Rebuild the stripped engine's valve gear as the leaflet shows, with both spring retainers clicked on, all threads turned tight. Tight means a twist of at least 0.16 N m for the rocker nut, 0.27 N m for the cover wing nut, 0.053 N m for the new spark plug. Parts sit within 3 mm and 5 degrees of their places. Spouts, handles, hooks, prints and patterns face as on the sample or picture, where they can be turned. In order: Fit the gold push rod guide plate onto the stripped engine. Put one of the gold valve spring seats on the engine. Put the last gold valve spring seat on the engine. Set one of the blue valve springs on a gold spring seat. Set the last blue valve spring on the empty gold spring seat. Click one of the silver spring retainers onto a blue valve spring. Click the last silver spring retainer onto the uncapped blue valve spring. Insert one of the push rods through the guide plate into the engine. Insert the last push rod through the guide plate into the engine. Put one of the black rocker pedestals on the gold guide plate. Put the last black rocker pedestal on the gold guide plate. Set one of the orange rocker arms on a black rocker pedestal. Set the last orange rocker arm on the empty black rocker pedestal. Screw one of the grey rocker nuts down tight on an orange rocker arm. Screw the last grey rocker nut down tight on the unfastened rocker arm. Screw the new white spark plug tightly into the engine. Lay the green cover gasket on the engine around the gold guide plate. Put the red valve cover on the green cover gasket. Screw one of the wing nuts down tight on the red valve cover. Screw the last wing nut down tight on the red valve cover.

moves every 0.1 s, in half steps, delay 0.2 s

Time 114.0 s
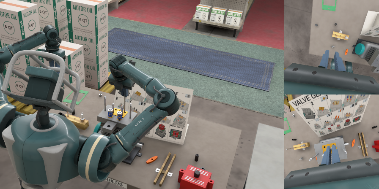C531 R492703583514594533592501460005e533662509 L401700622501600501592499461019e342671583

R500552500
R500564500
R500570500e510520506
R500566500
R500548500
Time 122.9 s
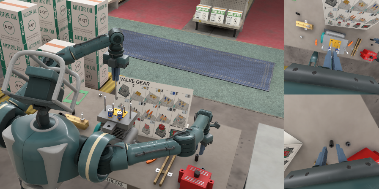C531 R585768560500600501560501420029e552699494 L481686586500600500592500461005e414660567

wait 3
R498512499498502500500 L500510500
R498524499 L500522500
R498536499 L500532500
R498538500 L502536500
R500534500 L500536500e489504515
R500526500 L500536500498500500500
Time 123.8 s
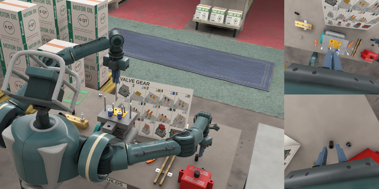C531 R584774560500600500559500420029e552701495 L481691586500600500592500461005e411662571

R500514500 L500534500
L500534500
L500528498
L500522498
L500520500
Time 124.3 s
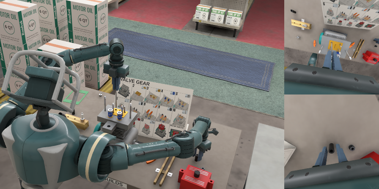C531 R584778560500600500559500420029e552703496 L481700586500600499592500461005e409664574

L500518502
hold
L500502500
hold
hold
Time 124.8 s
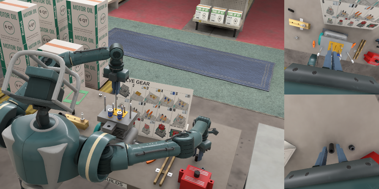C531 R584778560500600500559500420029e552703496 L481704586500600499592500461005e408666576

R500500500500500500471 L500514500
L500532500
L500552500
L500564502e494520516
Re499494504 L500568502
L500564500
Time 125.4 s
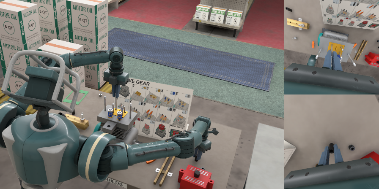C531 R584778560500600500559500420015e552703496 L481712586500600499592500461005e407669579

L500546500
L500530500500500500510
L500512500500500500509
hold
hold
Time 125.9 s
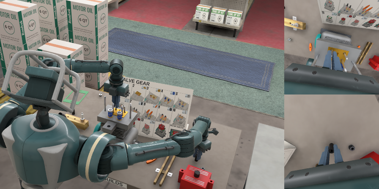C531 R584778560500600500559500420015e552702496 L481724586500600499592500461012e406673581

hold
L500500500
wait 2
R500486500 L500486500
R497468503 L500472500
R484440510500496500500 L499458504
R467422518500494500500 L495454512
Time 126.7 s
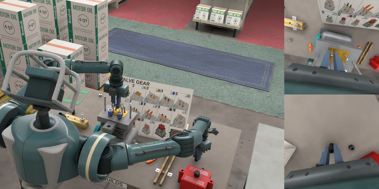C531 R584776560500600500559500420015e552701495 L481723587500600499592500461014e406672581

R451412526500492500500 L486462528
R440412531500492500500 L473478543500500500515
R432416535500492500500 L455500560e463498519
R428418536500492502500 L443518569
R424420535500492502500 L433534572
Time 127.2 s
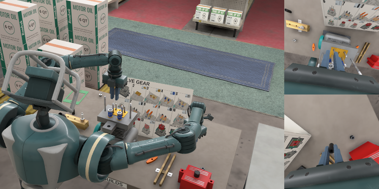C531 R573756566500600501564500423015e551692495 L477714593500600499592500461022e402670582

R422422535500492500500e483460525 L431544570
R420424534500494500500e480456528 L430550566
R417426530500494500500 L429552564
R416430528500494500500 L431556562e441524520
R414432529500494500500 L432560560
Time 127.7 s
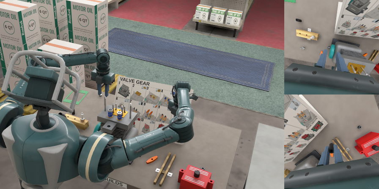C531 R553735575500600501569501428015e547682501 L459724612500600499592499461029e386677590

R412434526500494502500 L432560558502500500500
R409434522500492502500 L431562556
R406438519500492500500 L431564554
R403440517500494500500 L433566553e459530508
R401444509500496500500 L433566553
